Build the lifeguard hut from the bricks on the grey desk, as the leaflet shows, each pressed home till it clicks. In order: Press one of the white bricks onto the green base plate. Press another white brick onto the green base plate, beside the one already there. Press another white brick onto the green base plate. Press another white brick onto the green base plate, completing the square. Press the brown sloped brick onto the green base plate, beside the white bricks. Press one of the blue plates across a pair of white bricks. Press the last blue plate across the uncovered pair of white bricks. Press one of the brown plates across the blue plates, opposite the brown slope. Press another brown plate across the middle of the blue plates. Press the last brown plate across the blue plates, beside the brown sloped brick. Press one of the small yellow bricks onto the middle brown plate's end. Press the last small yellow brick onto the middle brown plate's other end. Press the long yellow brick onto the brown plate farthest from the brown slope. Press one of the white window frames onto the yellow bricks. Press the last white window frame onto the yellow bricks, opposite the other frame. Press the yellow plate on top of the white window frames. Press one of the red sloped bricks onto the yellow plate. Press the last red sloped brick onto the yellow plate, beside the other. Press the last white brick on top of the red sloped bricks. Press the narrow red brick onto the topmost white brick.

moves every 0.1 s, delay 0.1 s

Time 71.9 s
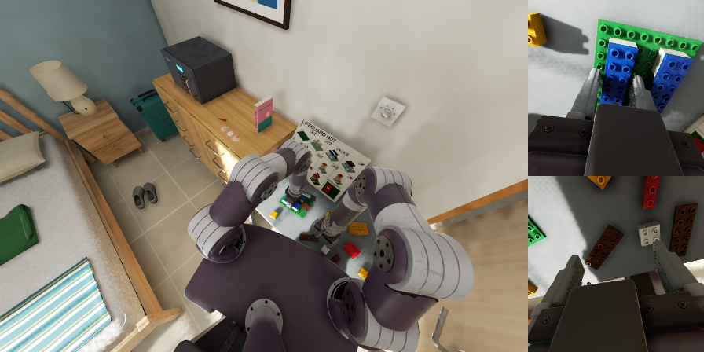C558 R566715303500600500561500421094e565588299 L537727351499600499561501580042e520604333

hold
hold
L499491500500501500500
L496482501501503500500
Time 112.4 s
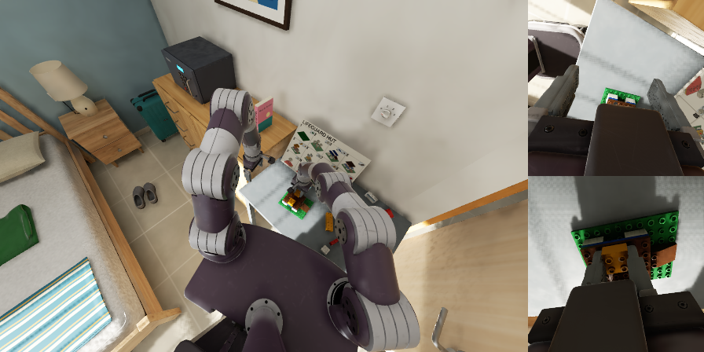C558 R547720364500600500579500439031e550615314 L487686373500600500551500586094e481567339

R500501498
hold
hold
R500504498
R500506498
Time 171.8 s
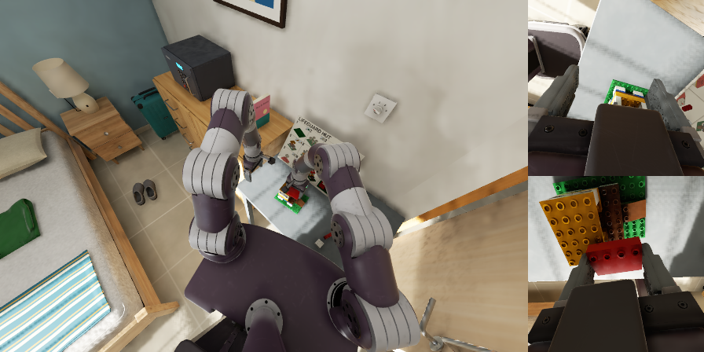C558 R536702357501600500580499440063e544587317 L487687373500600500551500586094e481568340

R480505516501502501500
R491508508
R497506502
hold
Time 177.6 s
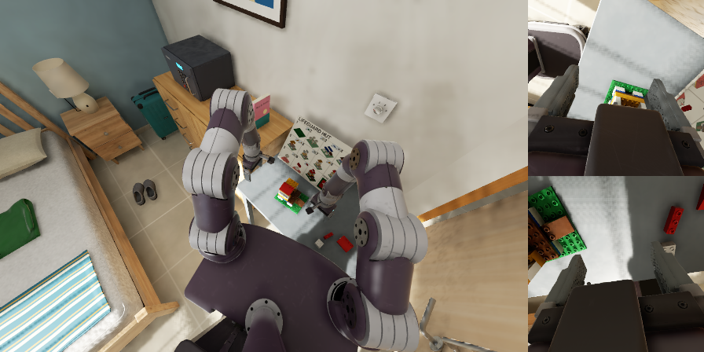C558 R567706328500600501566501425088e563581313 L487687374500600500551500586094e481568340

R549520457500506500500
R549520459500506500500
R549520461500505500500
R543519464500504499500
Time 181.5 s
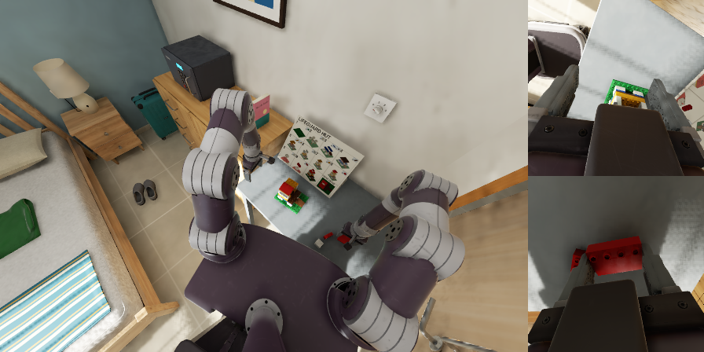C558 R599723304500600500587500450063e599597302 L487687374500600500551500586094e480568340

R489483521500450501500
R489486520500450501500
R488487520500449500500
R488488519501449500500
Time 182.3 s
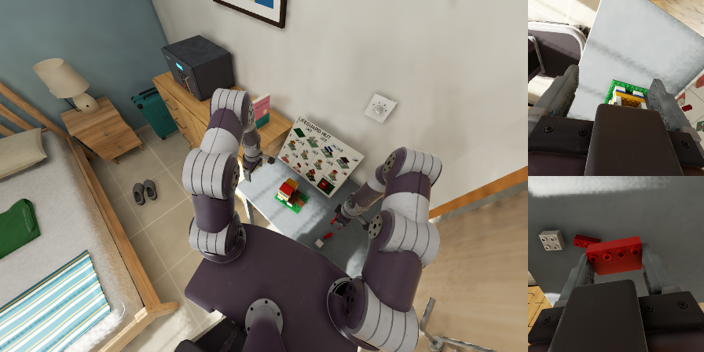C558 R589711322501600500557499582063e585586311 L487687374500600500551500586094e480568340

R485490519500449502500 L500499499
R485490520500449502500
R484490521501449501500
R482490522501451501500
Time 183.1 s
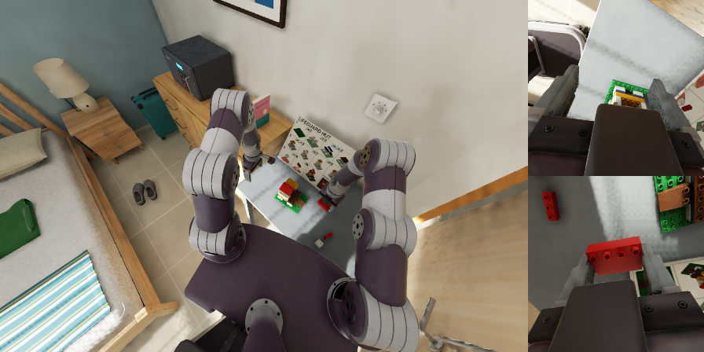C558 R574703342500600500429500570063e570582315 L487687374500600500551500586094e481568340

R453485547
R450488547500499501500
R450494544
R452499539
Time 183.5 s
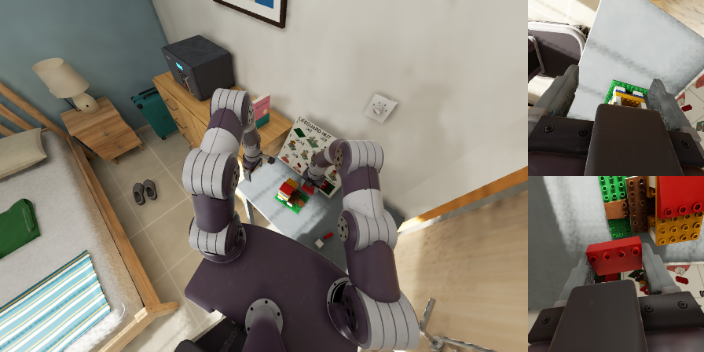C558 R554697361501600499422501563063e556585317 L487687374500600500551500586094e481568340

R460508530e476535506
R471516520
R484518509
R494514503
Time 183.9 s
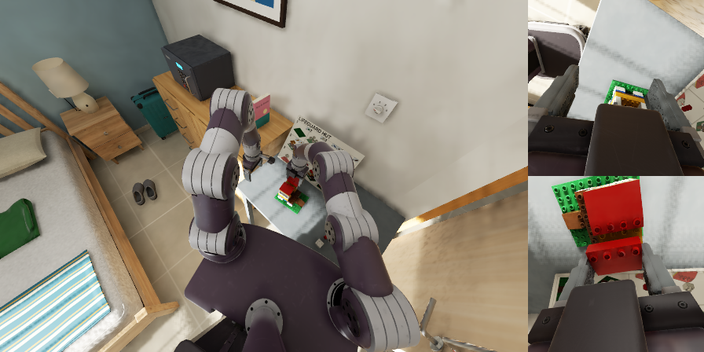C558 R539701373500600499422501563063e546598320 L487686374500600500551500586094e481568340

R500508500
hold
hold
hold
R500500496501500500500
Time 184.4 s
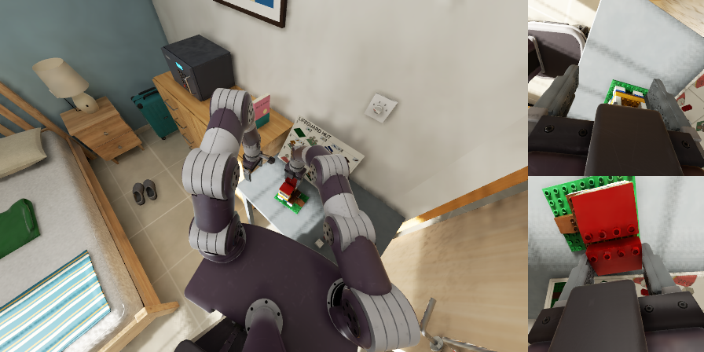C558 R538704373500600500423500563063e545603320 L487686374500600500551500586094e481568340

R498501495
R498502495501500500500
hold
hold
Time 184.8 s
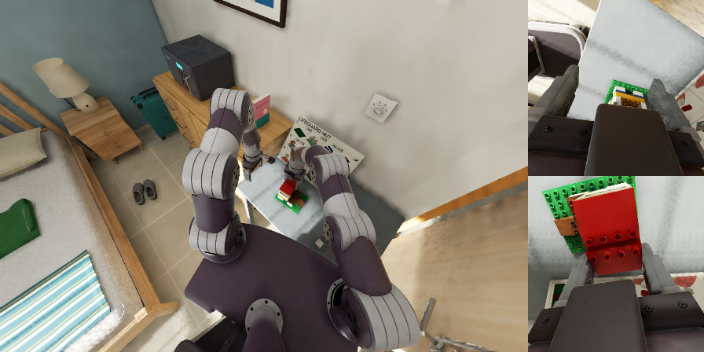C558 R537705372500600501423499563063e544602320 L487686374500600500551500586094e481568340

R500500498
hold
R500501498
hold
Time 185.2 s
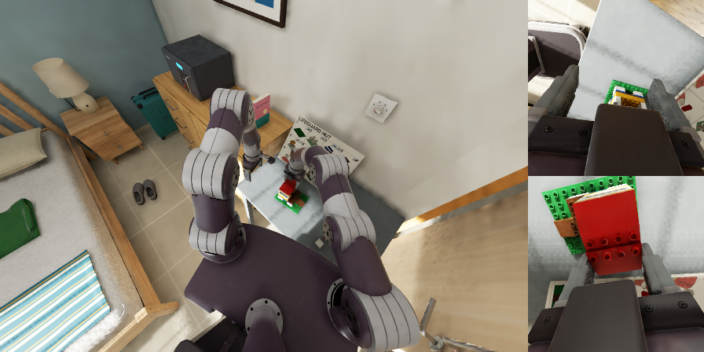C558 R537705372500600501423499563063e544602320 L487686374500600500551500586094e481568340

R500501499
hold
hold
R500503499
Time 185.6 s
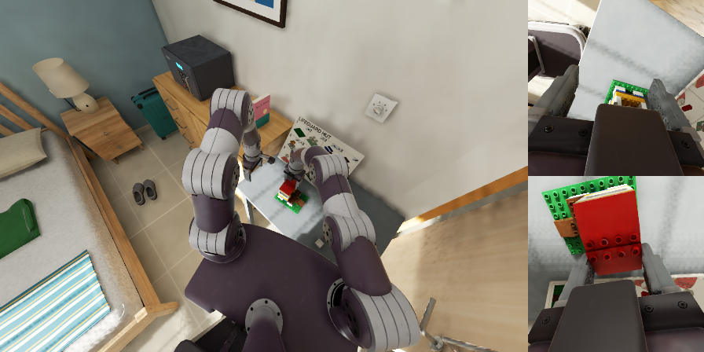C558 R537706372500600501423499563063e544602321 L487686374500600500551500586094e481568340

R500504499
R500502498
R500500498500500501511
R500499498
hold
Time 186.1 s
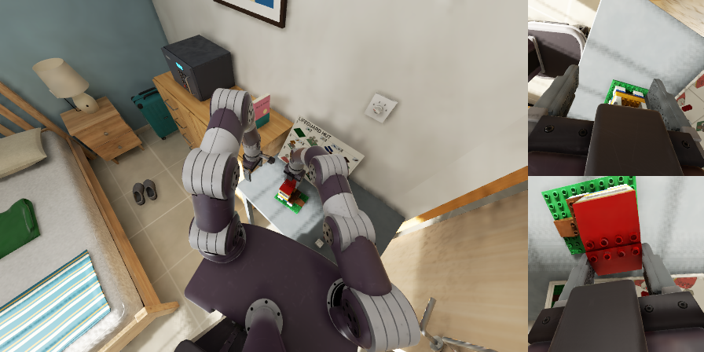C558 R537706372500600501423499563073e544602320 L487686374500600500551500586094e481568340

hold
R501497499
R501488499
R501480500
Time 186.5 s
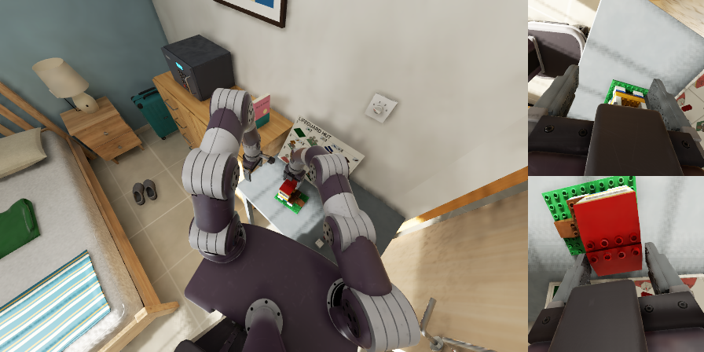C558 R537705372499600501423499563074e544602320 L487686374500600500551500586094e481568340

R503482502
R505490503499500499460
R506496505499500499460
R506500505499500500464
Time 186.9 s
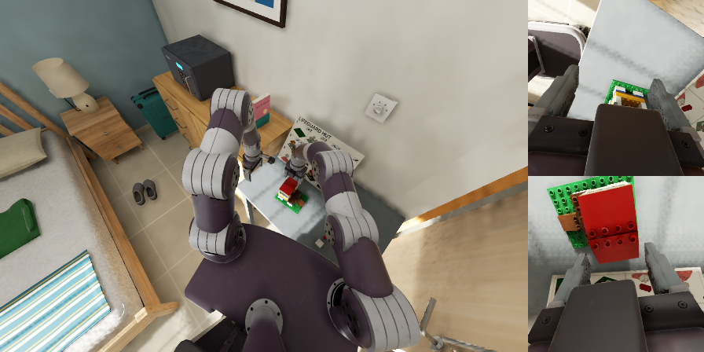C558 R538699373500600501423499563060e545598320 L487686374500600500551500586094e481568340

R504501503
R502501500
R500504499
R500509499
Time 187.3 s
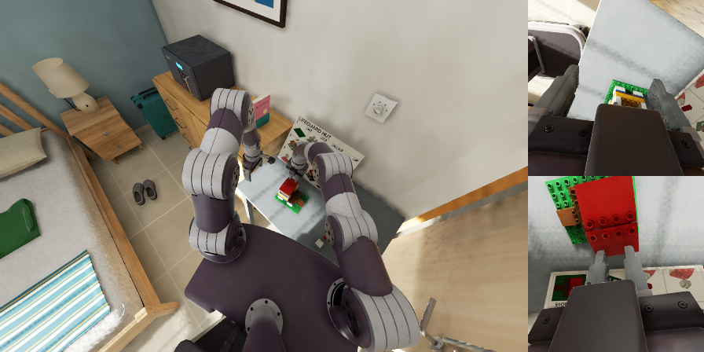C558 R540700375500600500423500563024e546600320 L487686374500600500551500586094e481568340

R500512499
R500512499
R500512498
R501515497
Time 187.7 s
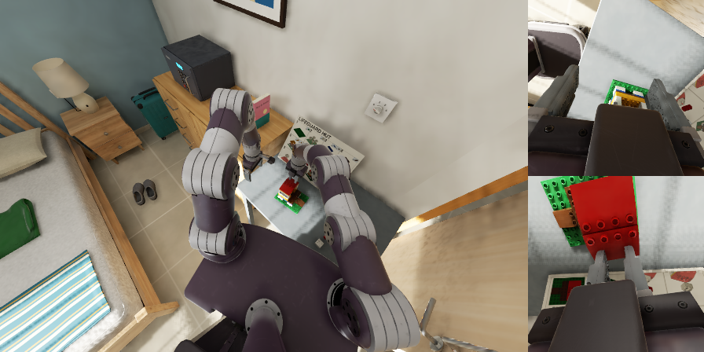C558 R540703376500600500422500563024e546604321 L487686374500600500551500586094e481568340

R501518498
R501519497
R501517497
hold
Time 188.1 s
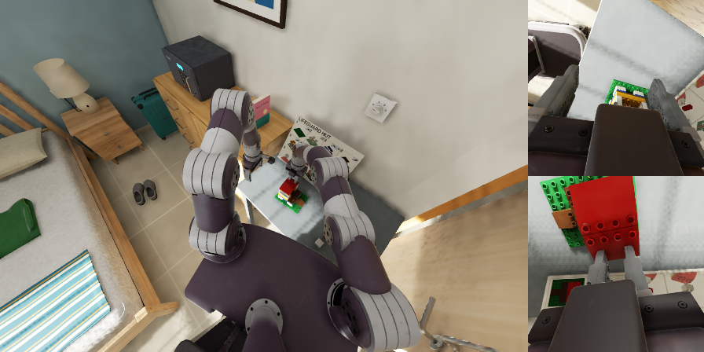C558 R540704377499600500423500563024e546606322 L487686374500600500551500586094e481568342

hold
R501501498
R501487498
R500484499
R500488498
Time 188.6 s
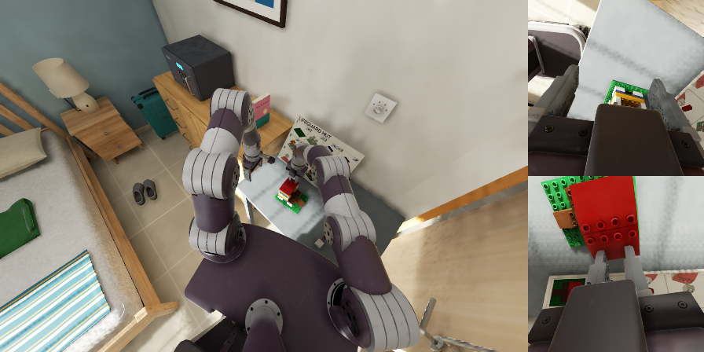C558 R540702375499600499423500563024e546603320 L487686374500600500551500586094e481568340

hold
hold
R500499499
hold
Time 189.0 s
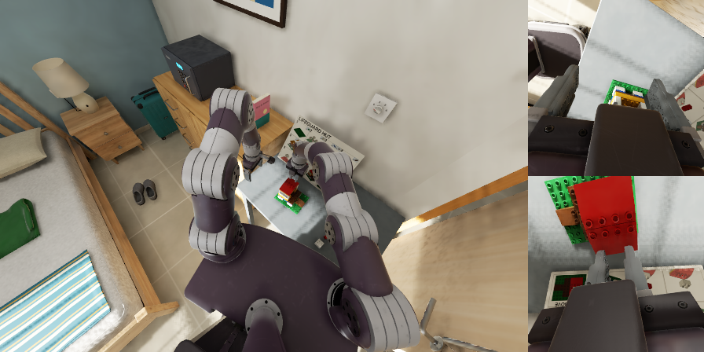C558 R540699375500600500422500563024e546600321 L487686374500600500551500586094e481567340

R501496496
R504489490500501500500
R510489476500502500532
R517496458500503500500
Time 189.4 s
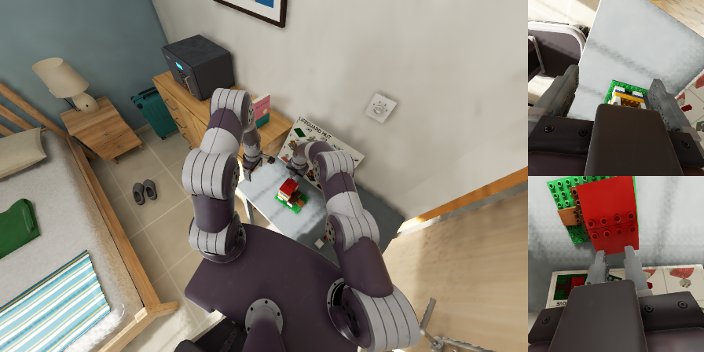C558 R540698373500600500423500564024e546597320 L487686373500600500551500586094e481568339

R522504444500503500500
R525510439500504500500
R525515437499505500500
R525518437499505500500
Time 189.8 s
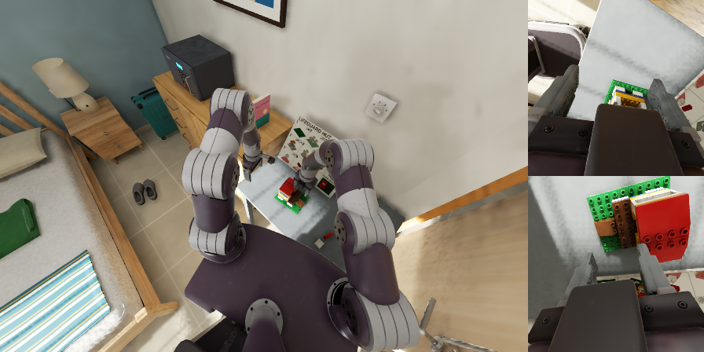C558 R548699354500600501426499567056e550583317 L487686374500600500551500586094e481568340

R524520438499505499500
R524521439499505499500
R523522439500505500500
R523523440500505500500
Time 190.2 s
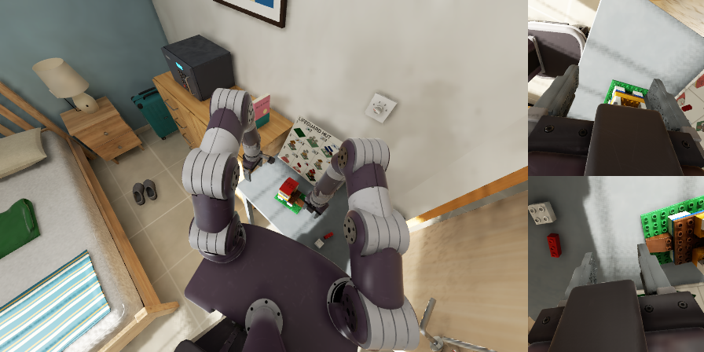C558 R558708328500600500431500572056e558582316 L487686374500600500551500586094e481568340

R522524444499504500500
R519523452499503499500
R514519464500502499500
R508515477
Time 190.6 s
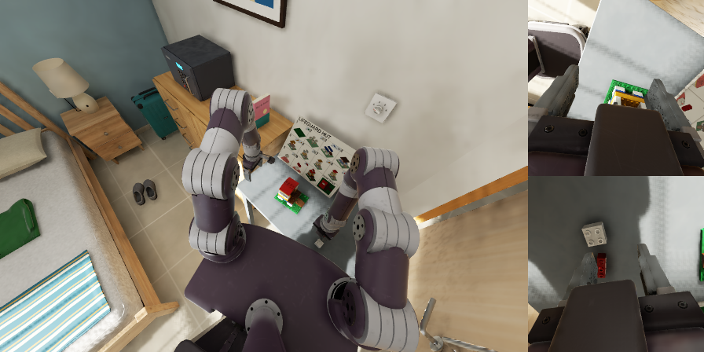C558 R567718306500600500436500576056e569592317 L487686374500600500551500586094e480568340

R504509488500501500500
hold
hold
R500500500
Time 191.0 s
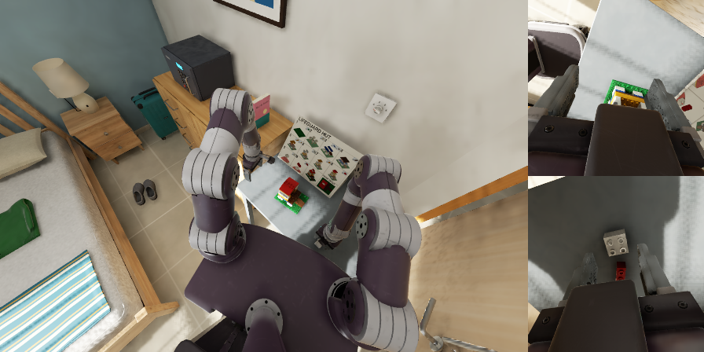C558 R569722299500600500437500577056e574598316 L487686374500600500551500586094e481568340

hold
R499504499500499500492
R497510498500497500500
R497516498
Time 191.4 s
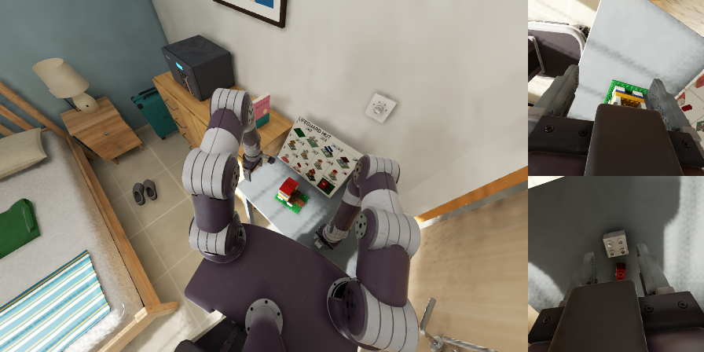C558 R569724300500600500436500577047e573599316 L487686374500600500551500586094e481568340

R498521498
R500519499
R500510499
R500503499
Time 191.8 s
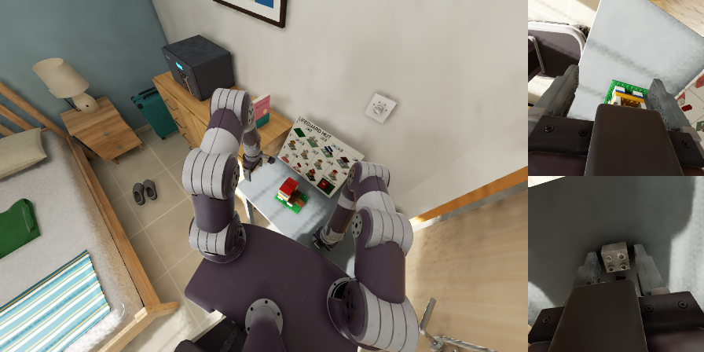C558 R569732299500600500435500576048e573607317 L487686374500600500551500586094e481568340

hold
hold
R500499499500500500473
hold
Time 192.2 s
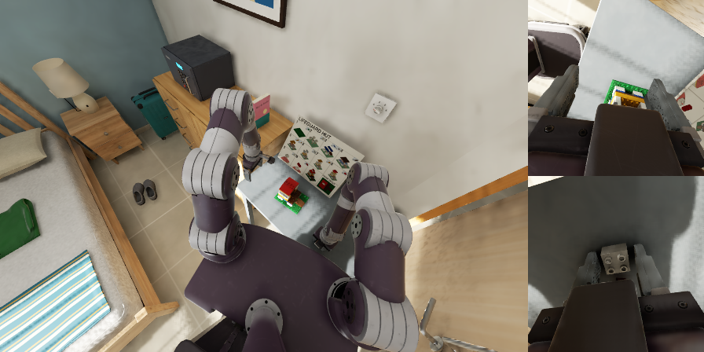C558 R568732299500600500435500576048e573608317 L487686374500600500551500586094e481568340

hold
hold
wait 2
R498489503500502500500
R495477509500505500500
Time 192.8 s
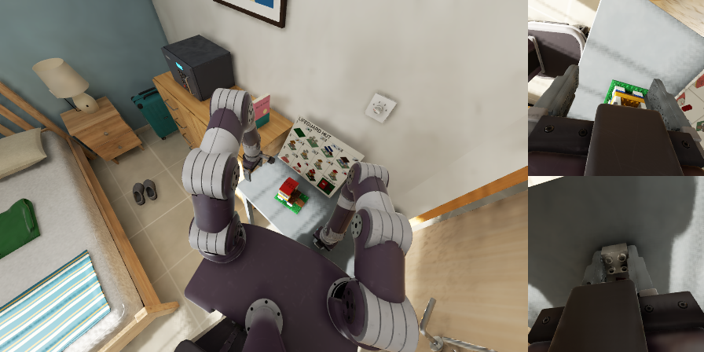C558 R568732299500600500435500576031e573608317 L487686374500600500551500586094e481568340

R488468523500513499500
R481464536500520499500
R477465545500526500500
R476469547500529501500
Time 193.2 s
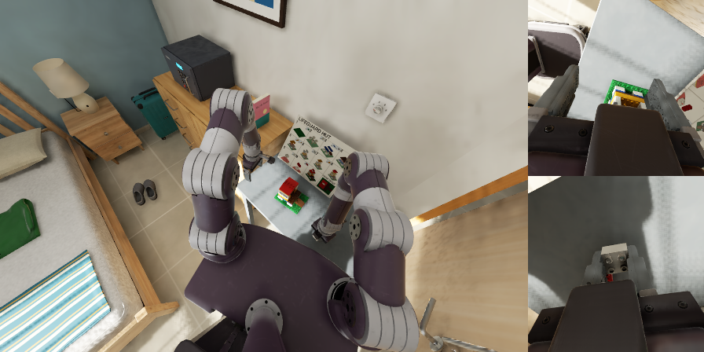C558 R564720308501600500448500586031e564594318 L487686374500600500551500586094e480568340

R476472547500531501500
R477474547500532500500
R477476547500533500500
R476477547500533500500
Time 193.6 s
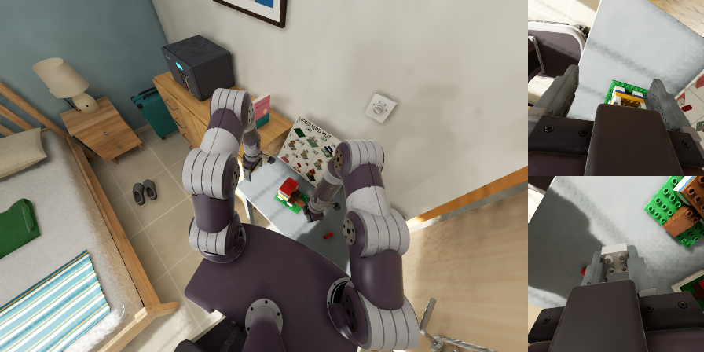C558 R554708328500600500490500599031e554583316 L487686374500600500551500586094e481568340

R475478547501533500500
R474480548501531500500
R475483548500528500500
R476485547500525500500
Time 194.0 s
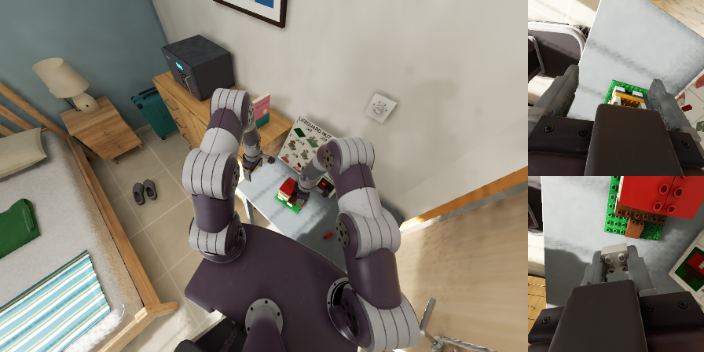C558 R544699348501600500536500593031e547581315 L487686374500600500551500586094e481568340

R479493541501519500500
R483501532501513501500
R490507518501507501500
R496509507502503500500
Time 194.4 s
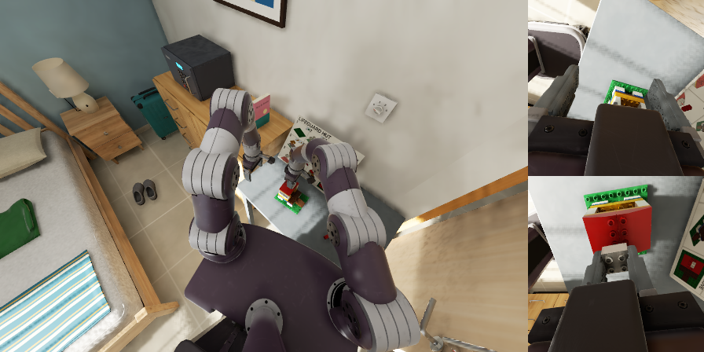C558 R535696365501600499561501579031e542590318 L487686374500600500551500586094e481568340

R500507501501501500500
hold
hold
hold
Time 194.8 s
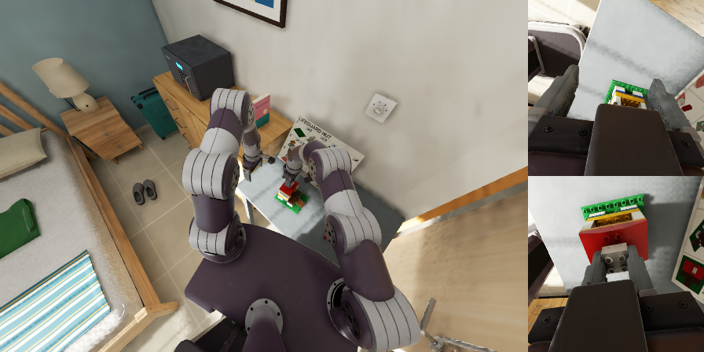C558 R533699368500600500564500577031e542593319 L487686374500600500551500586094e481568340

R500501498501500501500
R500502498502500501500
hold
R501500499
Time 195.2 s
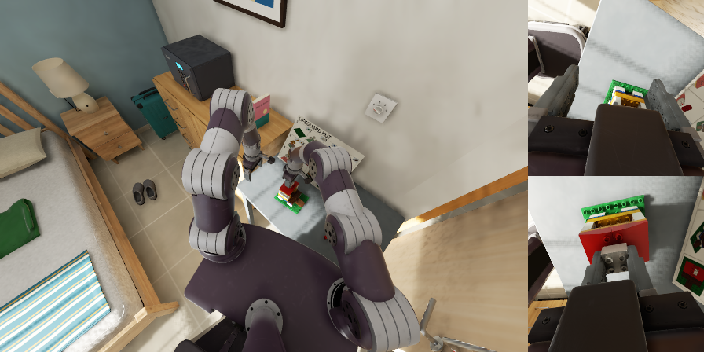C558 R533700367499600501564499577031e542593318 L487686374500600500551500586094e481568340

R501500499
R501501499
R500501498
R500501498
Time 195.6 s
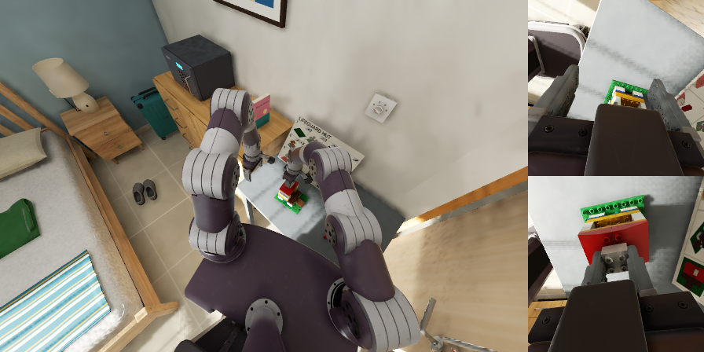C558 R534700368499600501564499577031e542594319 L487686374500600500551500586094e481568340

hold
hold
R500504498
R500506498
R500508498
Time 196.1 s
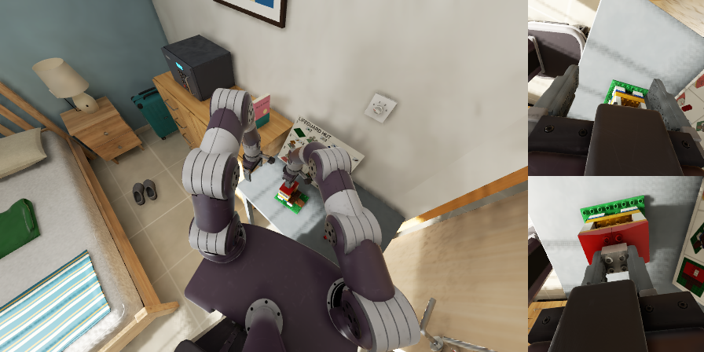C558 R533701368499600502564499577031e542594319 L487686374500600500551500586094e481568340

R500508498
hold
R501507498
hold
hold
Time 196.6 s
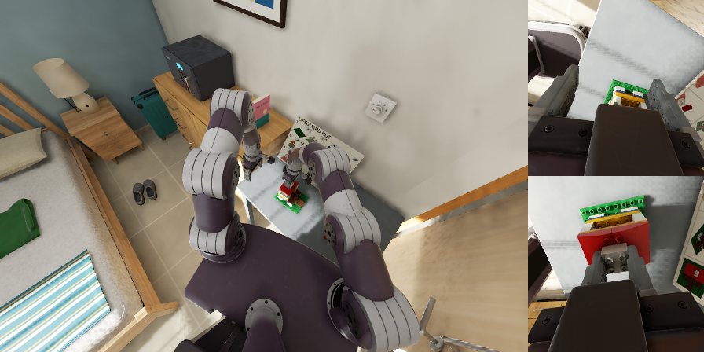C558 R534701368499600502564499577031e542595320 L487686374500600500551500586094e481568341

R500503498
R500500498500500500511
hold
R500498499
hold
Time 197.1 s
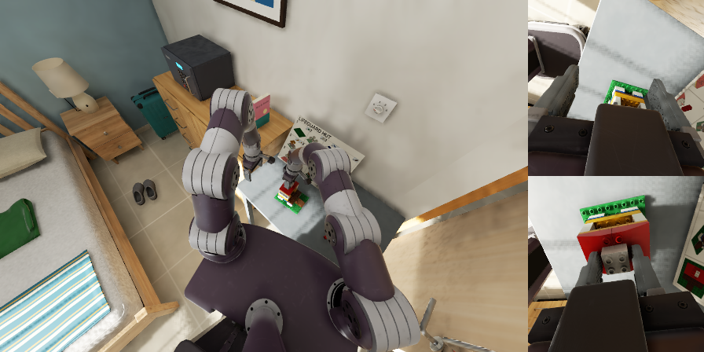C558 R533701367499600501564499577042e542595318 L487686374500600500551500586094e481568339

hold
hold
hold
R501487498 L500491499
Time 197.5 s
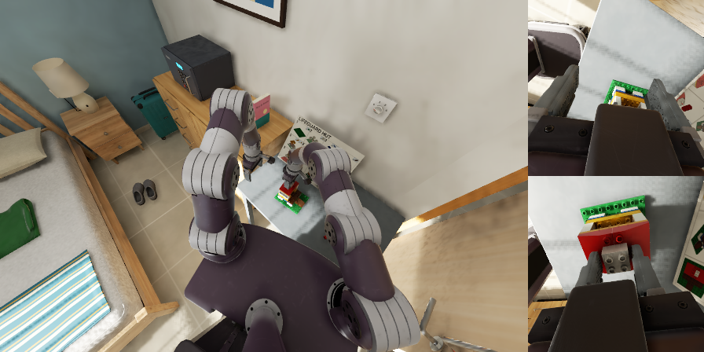C558 R533701368499600501564499577042e542594319 L487686374500600500551500586094e481568340

R505476496499501499500 L500481498
R518474488499502499500 L500471498
R533483477499504500530 L501467498
R545498467499507500500 L501472499
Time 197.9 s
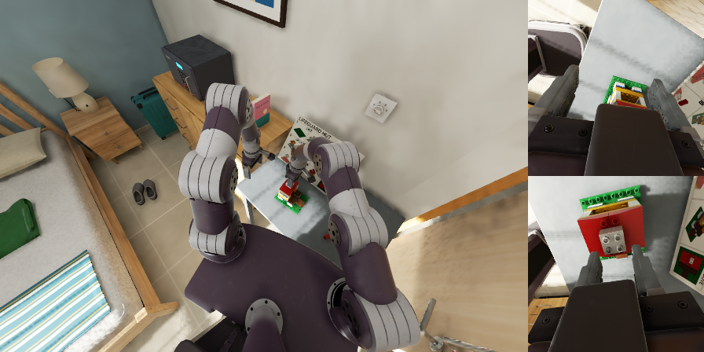C558 R538693364500600501565499576042e544587317 L487678373500600500551500586094e481563336

R550513459499510500500 L501482499
R550523454500511500500 L501492499
R546527452500512500500
R543529449500512499500 L500499499
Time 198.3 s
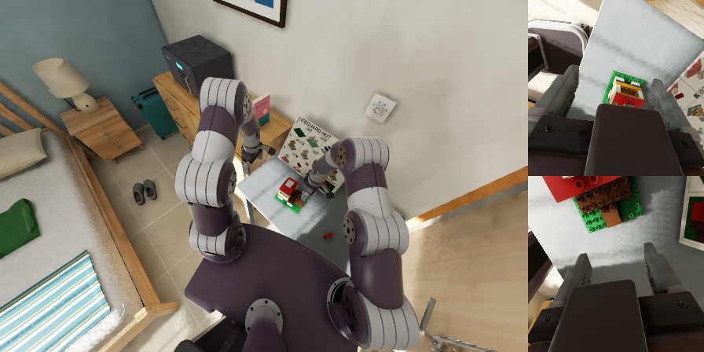C558 R558699348499600501575500566072e555581315 L487672374500600500551500586094e479558333

R540530447499512499500
R537531446499512500500
R534532445500511500500
R528529448500509500500
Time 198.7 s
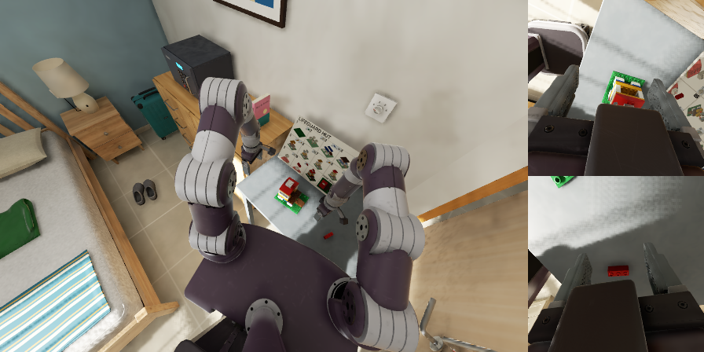C558 R574712327500600500585500552072e570586315 L487672374500600500551500586094e479558333

R521525453500507500500
R514519466
R508512478500502499500
R503505489
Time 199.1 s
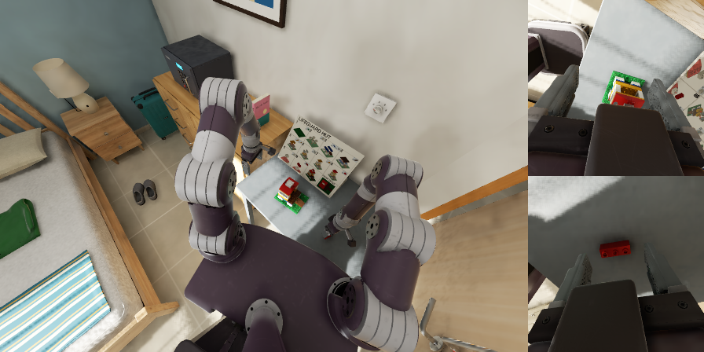C558 R582722310499600500589500545072e582595313 L487672374500600500551500586094e479558333

hold
hold
hold
R499506500500501500492
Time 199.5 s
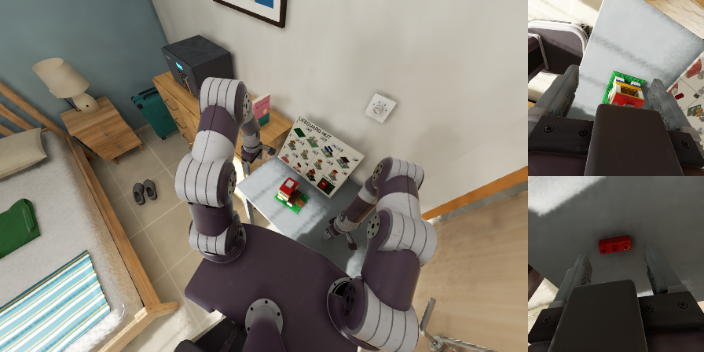C558 R583723309500600500590500545072e584596312 L487672374500600500551500586094e479558333

R498512501
R498518500
R499520499
R500515499
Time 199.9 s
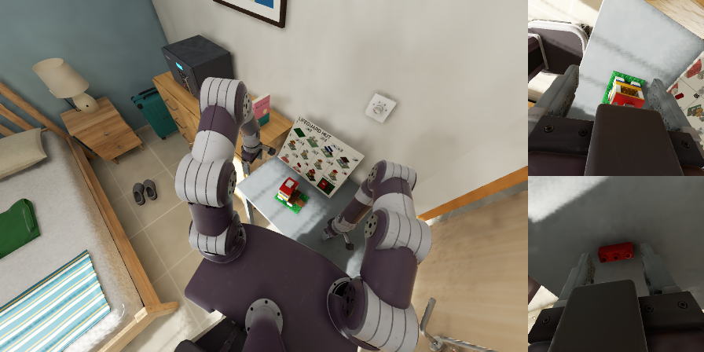C558 R582729309500600500590500544064e584601313 L487672374500600500551500586094e479558333

R500506499
R500501499
hold
R500499500500500500473
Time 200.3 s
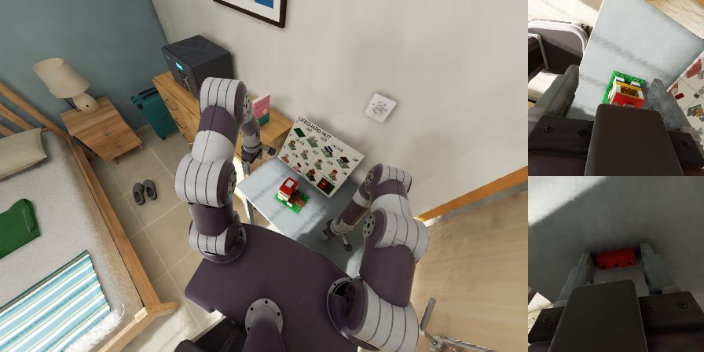C558 R582732309500600500590500544064e584605313 L487672374500600500551500586094e479558333

hold
hold
hold
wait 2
R497492502500502500500
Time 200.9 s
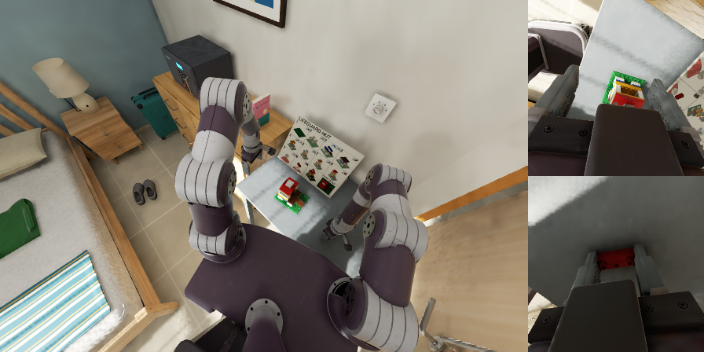C558 R582732309500600500590500544046e584605313 L487672374500600500551500586094e479558333

R492484508500504500500
R482475521500509500500
R472469532500515500500
R467467537500520500500
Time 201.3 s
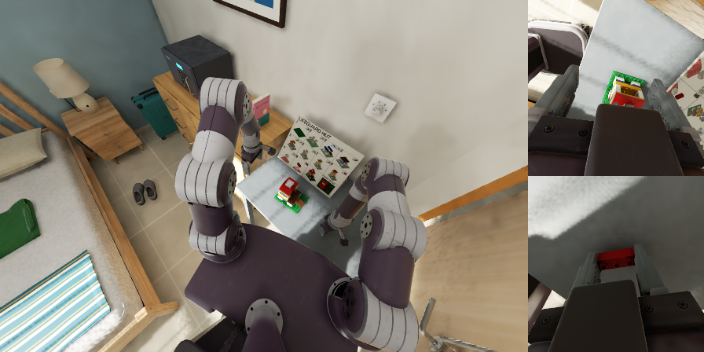C558 R577724315500600500594500535046e578599315 L487672374500600500551500586094e479558333

R466467538500524500500
R468468538500526500500
R468469539500527500500
R467470539500528500500
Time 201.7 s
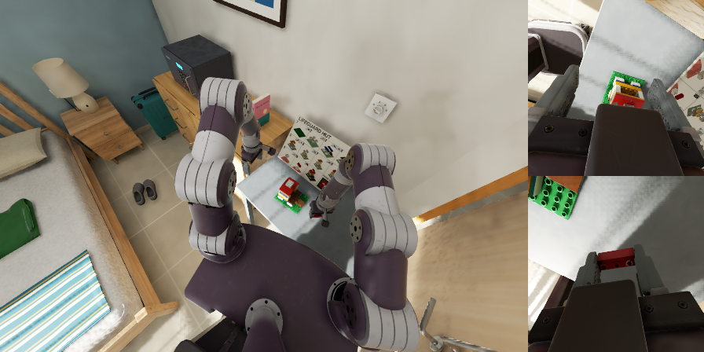C558 R563711331500600500600500501046e563587316 L487672374500600500551500586094e479558333

R466471538500528500500
R466472538500527500500
R466472539501526500500
R466474539501523501500
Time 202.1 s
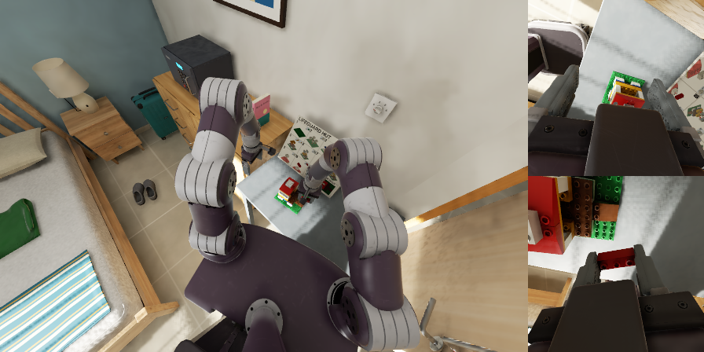C558 R549699347501600500592499462046e552581315 L487672374500600500551500586094e479558333

R468478537500520501500
R472487532500515500500
R478496525501510500500
R487504515501505500500
